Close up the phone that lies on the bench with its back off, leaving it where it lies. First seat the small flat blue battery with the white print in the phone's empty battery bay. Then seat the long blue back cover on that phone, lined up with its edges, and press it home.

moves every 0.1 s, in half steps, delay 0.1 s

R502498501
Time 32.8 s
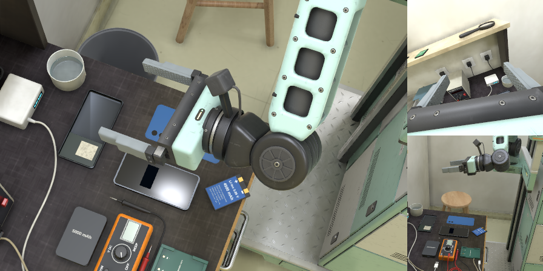C569 R486702339412524541544510589110e557636380

R509508500501498498500
R522522500500494496500
R541544498502486492500
R558562495501480489500
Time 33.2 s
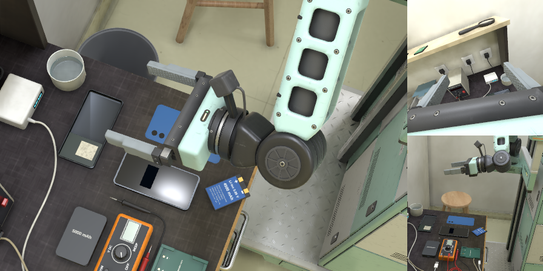C569 R488705339411526538542509590110e558636380

R568576493503474486500
R574582494504470482500
R573582496503468479500
R573582496503466479500
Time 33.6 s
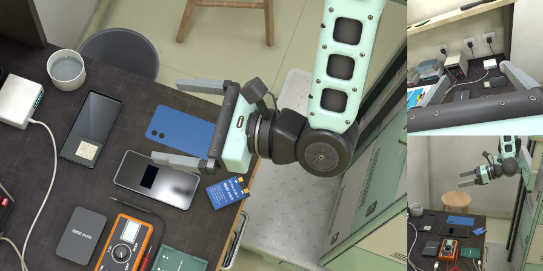C569 R502721338409534522525503597110e559635380

R572580495503466479500
R570580494503466479460
R565580494503468479460
R563582493503468479460
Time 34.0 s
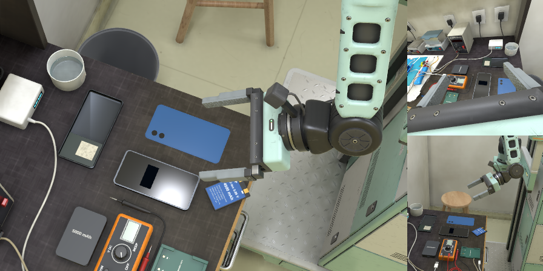C569 R516737337412547501501499600110e559636379

R562588492503466479500
R558594491503466479460
R549602491503466479488
R538606490503468481500
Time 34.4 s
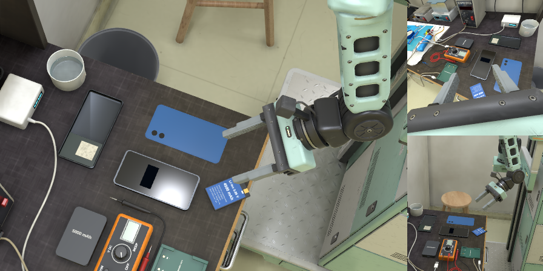C569 R528755336421559483478498598065e555642375

R523608489503472484500
R509604487503478486500
R496588489500486491500e443582490
R490564493500494496500e443572503
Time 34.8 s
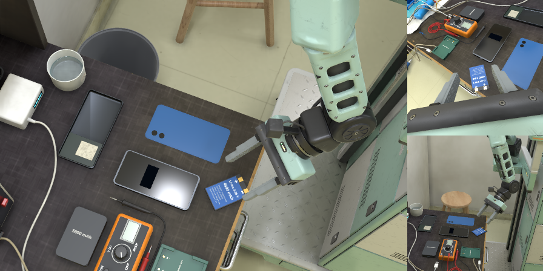C569 R532777333432567471461500592065e545657369

R491536496e458550508
R495514496
hold
hold
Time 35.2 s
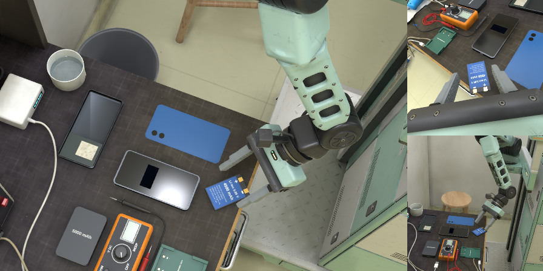C569 R530784332433568470460500591065e537667370

R502498501
hold
hold
R502498501
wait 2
R500500500500500500491
R495510497
R488520497e481528506
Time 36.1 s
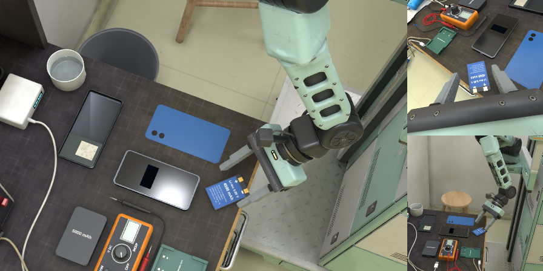C569 R530783332433568470459500591065e537667370

R490526497e472538511
R495524497e473538509
R499520497
R500514500
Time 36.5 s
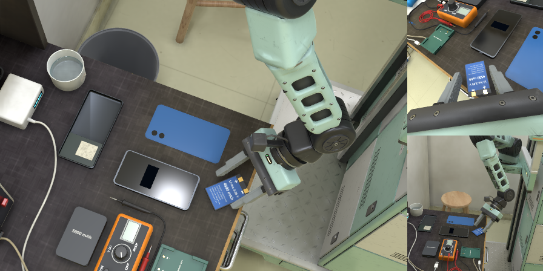C569 R528788332433568470460500591056e533673371

R502508501
hold
R500500500
R500500500500500500486
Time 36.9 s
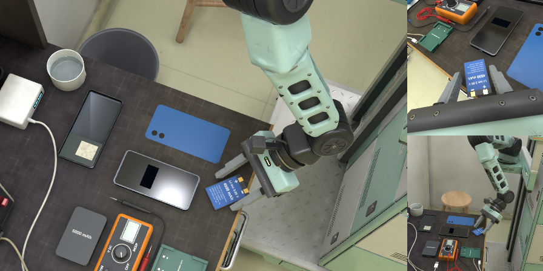C569 R528790332433568470459500591056e532676371

hold
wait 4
R502498501500500500495
hold
hold
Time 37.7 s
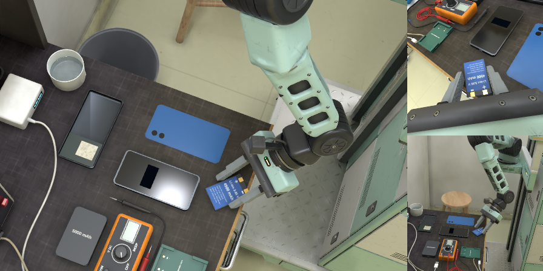C569 R528790332433568470459500591047e532676371

hold
R496480503
R490460506500498500500
R472444517500490500500
R452444530500478500500
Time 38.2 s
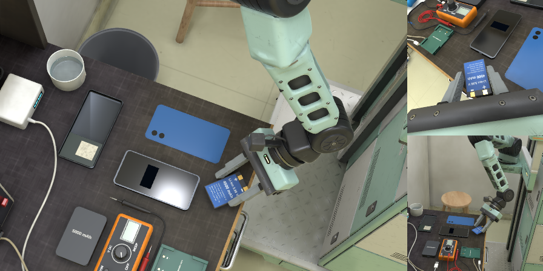C569 R527787332433568470459500591047e532672373

R431460544500470500500
R419482552499464502500e461462608
R416496552499462502500e460480609
R421498552500460500500e464486614
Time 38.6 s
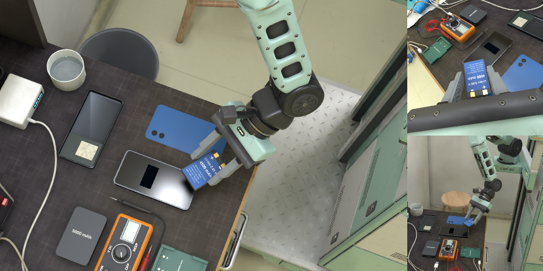C569 R515779340440568458443500582047e526661391

R423498552500460500500e468492620
R422500551500460500500e470502625
R420502550500460500500e470520643
R419504552498462499500e471540659
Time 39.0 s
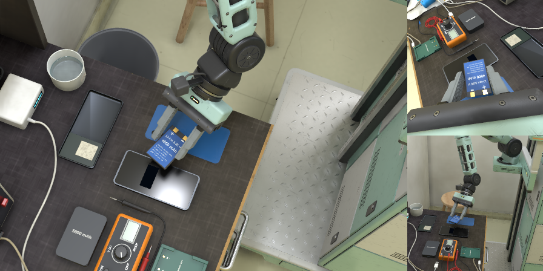C569 R498779351454568443423500563047e520660414

R421506552498464499500e478558663
R424508550499468502500e486578660
R439506539499476502500
R456504530499484502500
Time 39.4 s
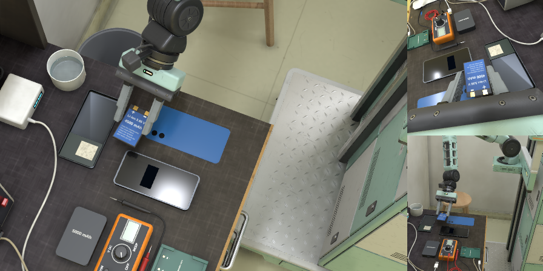C569 R482781361469568434409500542047e515670445

R478502514500492500500
R494500504
hold
hold
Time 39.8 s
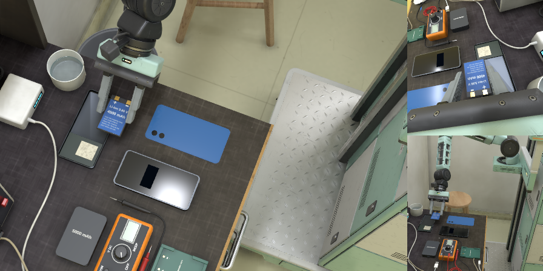C569 R476782365474568431406500535047e515679458

hold
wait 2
R503498495
hold
hold
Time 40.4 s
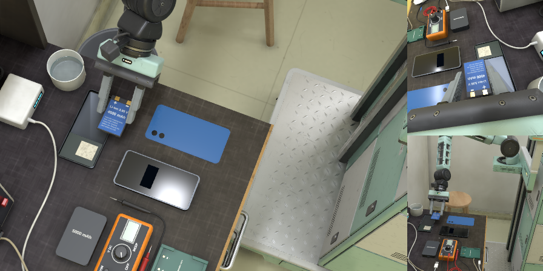C569 R476781365474568431406500535047e515679458

hold
R488502505
R474504512
R465506516
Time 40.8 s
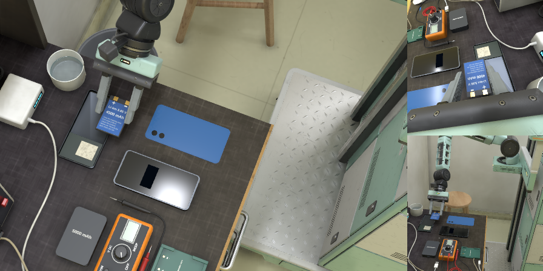C569 R475782365474568431406500535047e515680458

R466506515
R471512513
R480518510
R489522504
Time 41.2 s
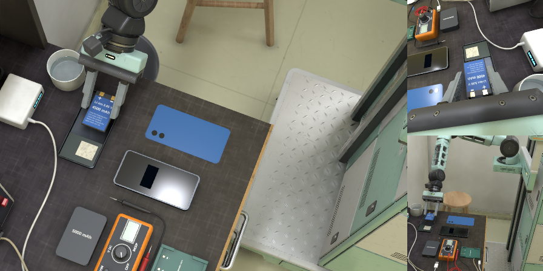C569 R468784368474568431406500535047e515687464

R496518500
R500516500
R500510500500500500510
R501506498500500500505
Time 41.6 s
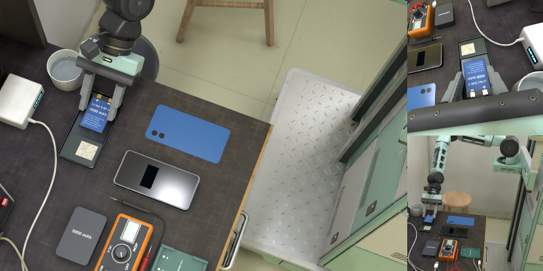C569 R467788369474568431406500535047e515692465

hold
hold
R503498499
hold
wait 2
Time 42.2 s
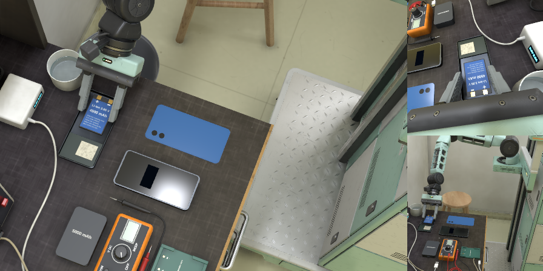C569 R467789369474568431406500535052e515693464

hold
hold
R502498501
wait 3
R503478499
R506460496500502500500
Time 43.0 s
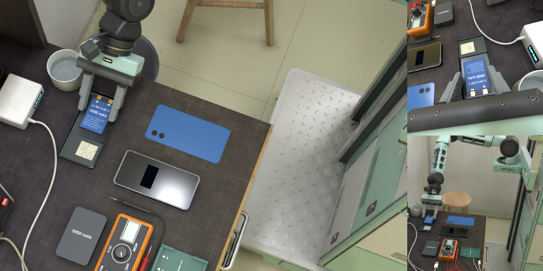C569 R467789369474568431406500535052e515693465

R516454495500514500500
R529462492500526500540
R537474489500536500500e504382384
R540486491500540500500e506404374
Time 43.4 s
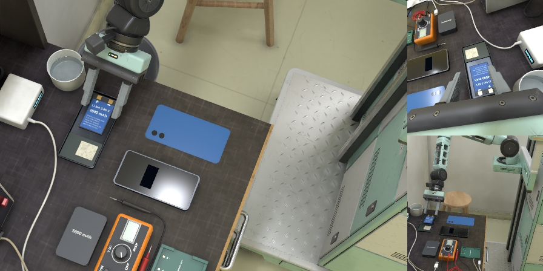C569 R470781368468568434410501543052e515678458

R539494493500540500500
R538496494502540501500
R537498493503540499500
R538498492503540499500
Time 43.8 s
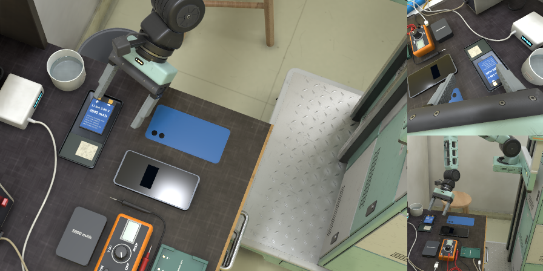C569 R478780367451568445425501567092e517663435

R538500492500540500500
R538500492500540500500e510492420
R537500493500540500500e510498425
R536500491502540501500e505506440
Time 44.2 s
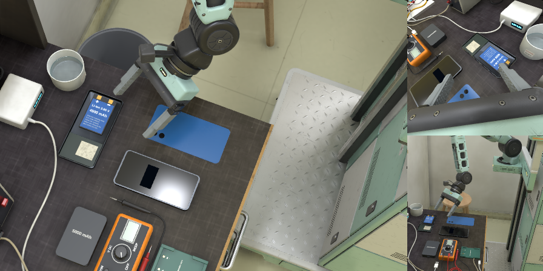C569 R485780365438568460447501585092e519660420

R537502493503540499500e501514458
R537502493501540498500
R538502494501540498500
R539502493500540500500
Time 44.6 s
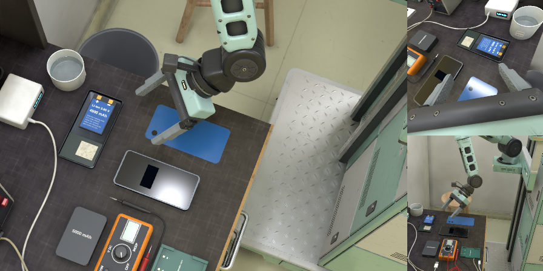C569 R492780364430569479472501596092e519662409

R539502493500540500500
R539504493500540500500
R539504493503540499500
R542506492501540498500
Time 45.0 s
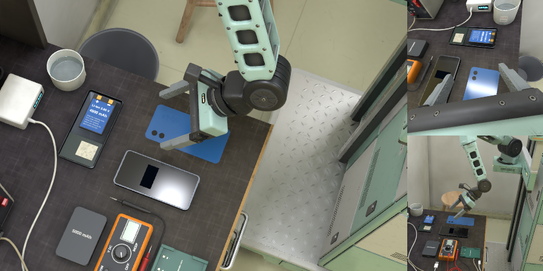C569 R500780363427569499500501600092e521665398

R544508493500538500500
R543510494500536500500
R537508493500528500500
R527506495502520501500
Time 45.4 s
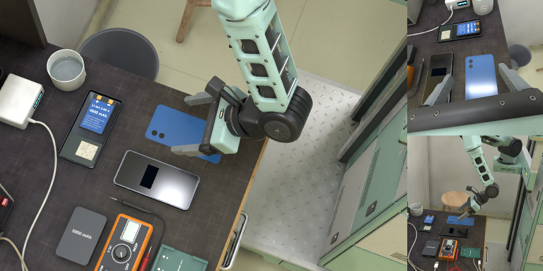C569 R508782361430569519526501596092e523670389

R515504496
R508500497500504500500
hold
hold
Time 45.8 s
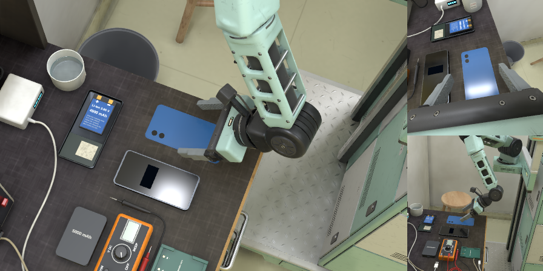C569 R512783360432569525535500594092e523673385

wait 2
R500500500
R499500502
R499500502
hold
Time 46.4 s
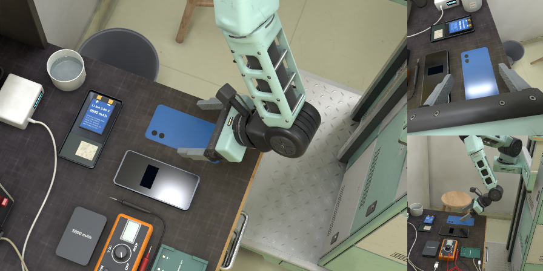C569 R511783361432569525535500594092e523673386

hold
R494508504500500500493
R490518506
R489526508
R494526504
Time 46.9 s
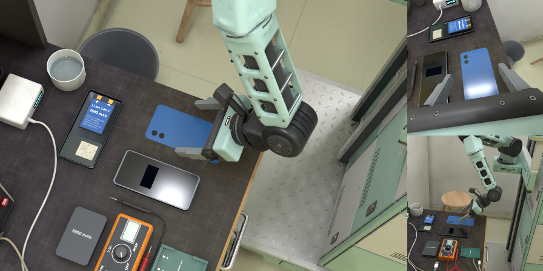C569 R510785361432569525535500594085e523674386

R495522502
R500518500
R500514500500498500500
R501510498
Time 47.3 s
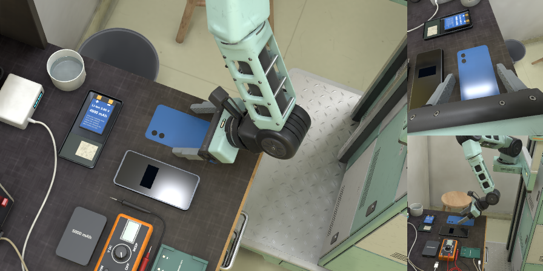C569 R509790362432569525535500594085e521678386

R500506500
hold
R502502501500500500488
hold
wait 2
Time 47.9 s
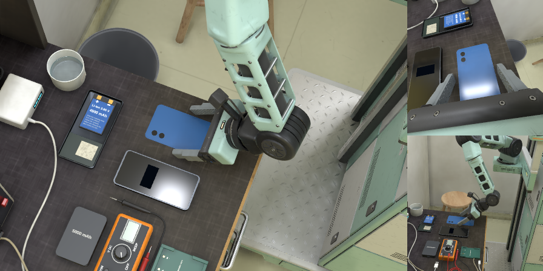C569 R509791362432569525535500594085e521680385

hold
hold
hold
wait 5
R500488500500498500500
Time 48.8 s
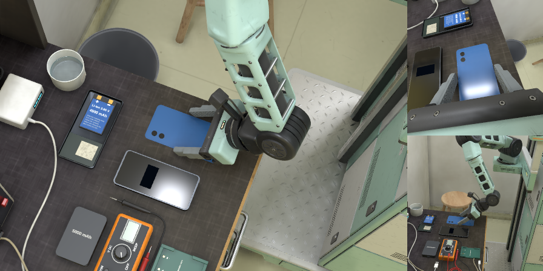C569 R509791362432569525535500594075e521680385

R498476499500492500500
R496466498500482500500
R495466497498472499500
R490470497498464499500
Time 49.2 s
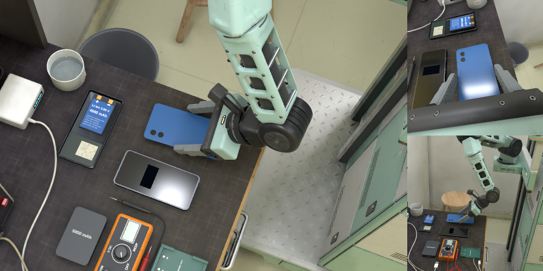C569 R508787362430569519527500596075e522676387

R486474497500462500500
R484478497502460501500
R480482495500460500500
R478486494500462500500e498472535
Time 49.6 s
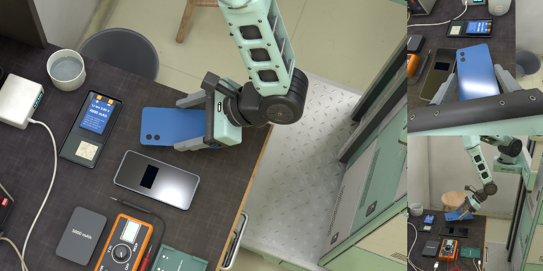C569 R505782361428569500500500600075e522668393

R478490496500462500500e498476537
R480494495500462500500e494484539
R478498494500460500500e491488545
R478498494500460500500e492490547
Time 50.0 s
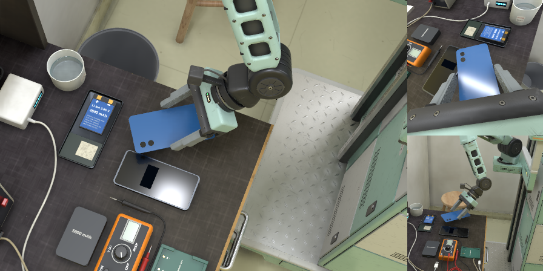C569 R501780360431569481473500596075e521663401

R478498496500462500500e491492549
R478498494500462500500e491494551
R478498494498460499500e491496554
R478498496498460499500
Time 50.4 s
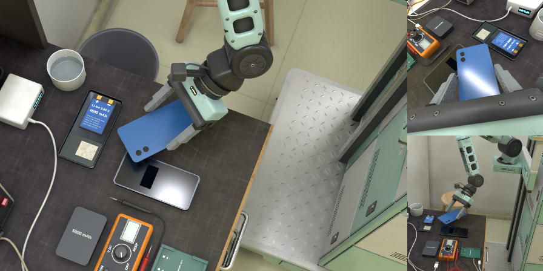C569 R496780359438569463448500585075e520661410

R479498497500460500500
R478500494499462502500
R478500494499460502500
R477500493500462500500
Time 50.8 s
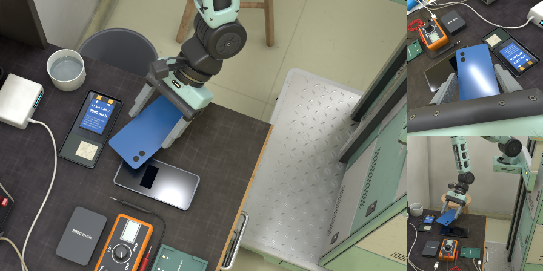C569 R491781358451569447427500568075e518662422

R476500495500462500500
R476500495498462499500
R475500497500464500500
R479500497500472500500
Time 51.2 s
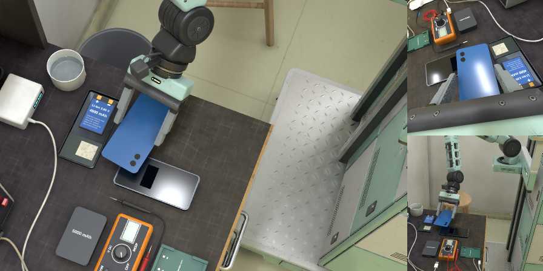C569 R486781357467569436411500546075e516666435

R484500497500480500500
hold
R498498499
hold
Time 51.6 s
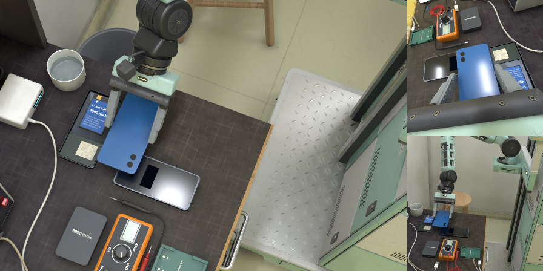C569 R483781357475569433406500535075e514672445

hold
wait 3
R504498497
hold
hold
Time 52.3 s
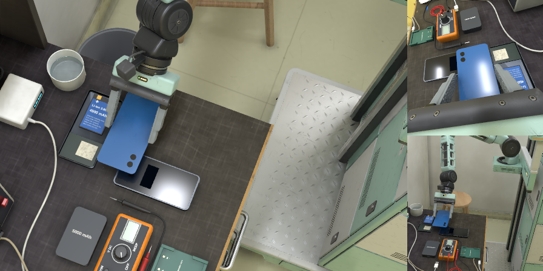C569 R484781356475569433407500536075e514673445

hold
R483502503
R463504507
R449508508500498500500
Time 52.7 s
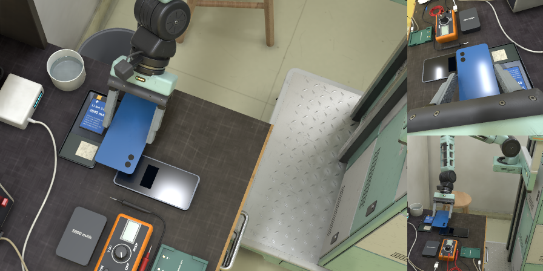C569 R481782357474569433407500536075e514673446

R445506508
R446508509
R452506508
R459510507
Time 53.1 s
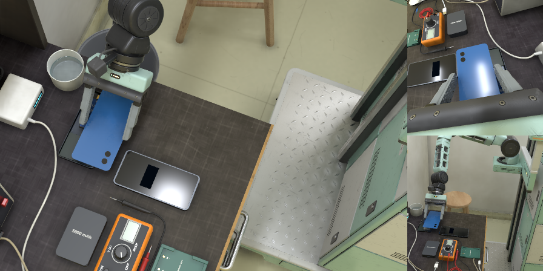C569 R470783359475569432406500535075e513682452

R464512505
R478516505
R488518501
R496516500
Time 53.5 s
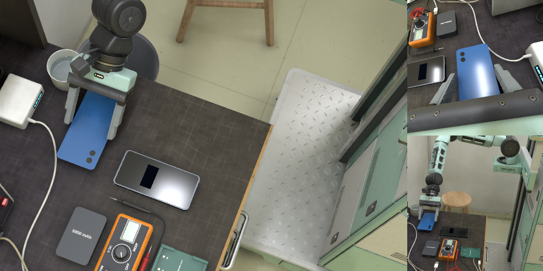C569 R464786360475569432406500535075e512690455

R501512498500500500508
R501506498
R501502498
hold
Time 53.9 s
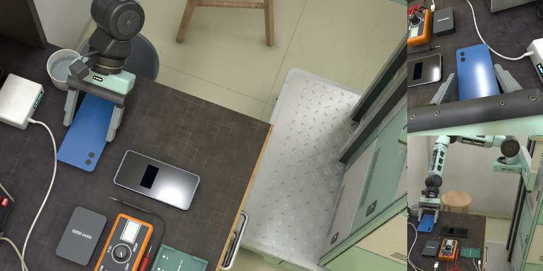C569 R463789360475569432406500535075e511693455

hold
hold
R503496499
R503486499
R501478498502500501460
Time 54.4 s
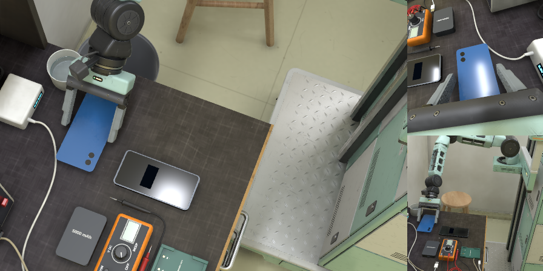C569 R463789360475569432406500535083e511693455

R496480489508500497460
R494492477516500495460
R493502474519500494500
R494506479518502495500e495472437
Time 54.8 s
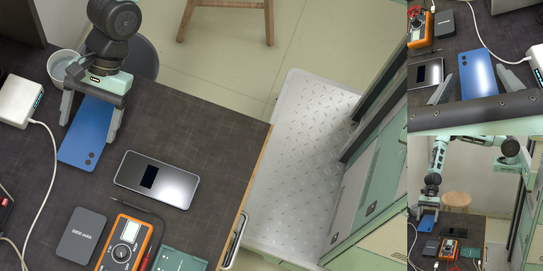C569 R463786358477573436406500535083e511687449

R496504489511502496470e497486461
R501502494e499496484
Re499500497
hold
